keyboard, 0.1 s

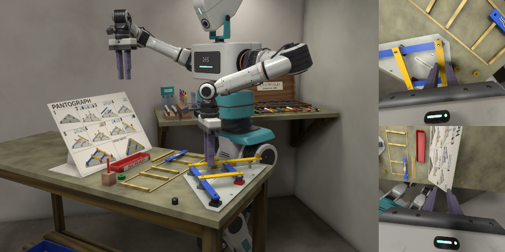R -294 97 1498, 0 100 0, -84 0 54, 31. L 65 386 1140, 0 100 -1, -24 1 97, 20. Base. Camera 435, 0 22 98, 100 2 0

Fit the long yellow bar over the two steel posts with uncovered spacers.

L> z11
